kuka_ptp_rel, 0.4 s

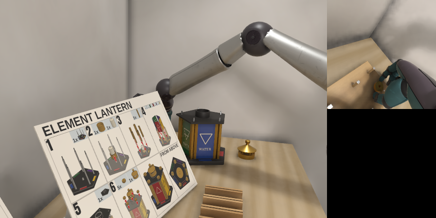R joints 25 69 8 53 -54 43 83, 694 -327 831, 0 0 -100, 33 -94 0, 17, tips 15 24 125, 15 69 126, 6 43 74, -10 40 66, -21 39 60. Torso joints 685. Base. Camera 432 821 1255, 20 -94 -26, -98 -21 3

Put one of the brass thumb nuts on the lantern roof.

GRIP(0.0)
SET_thumb({thumb_x 1.1, thumb_y 10.7, thumb_z -2.8})
SET_index({index_x 2.3, index_y -12.3, index_z -2.7})
SET_middle({middle_x 0.4, middle_y -0.1, middle_z -1.4})
SET_little({little_x -0.2, little_y 0.1, little_z -1.0})
